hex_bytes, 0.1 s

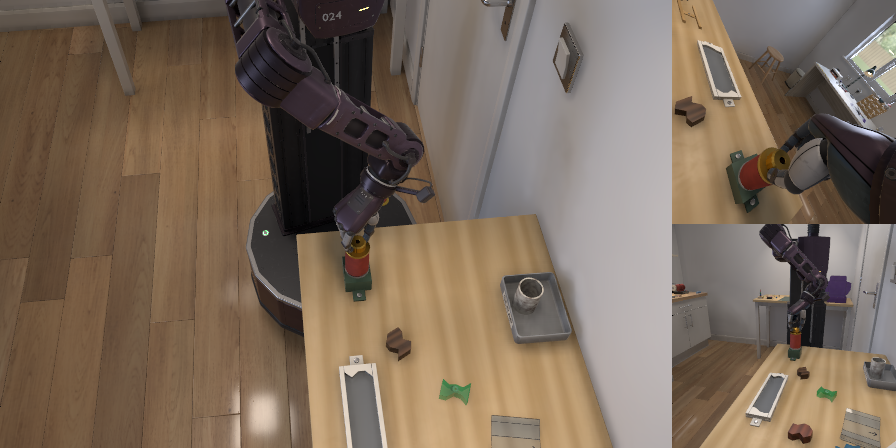R 27 1022 689, 0 100 0, -78 0 -62, 11, tips 13 23 104, 13 57 105, 5 36 54, -8 34 49, -18 33 44. Base. Camera 1146, -1 81 58, 100 1 0

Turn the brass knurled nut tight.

80080080080280395DFFF7F679F8277F385F826800800800800800800800800800800800800
